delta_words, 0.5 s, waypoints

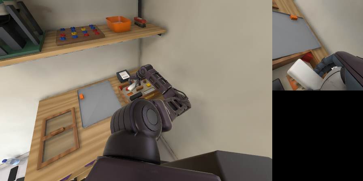R -22 511 505, 0 100 0, -81 0 59, 29, tips 13 17 104, 20 59 105, 6 60 105, -8 35 47, -18 35 42. Base. Head -83 49. Camera 684, 0 75 66, 100 0 0

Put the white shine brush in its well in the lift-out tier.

R right 114 down 10 away 35 cw 20 close 15t500514497i499492498m500494498r500500500l500500500 B500500500
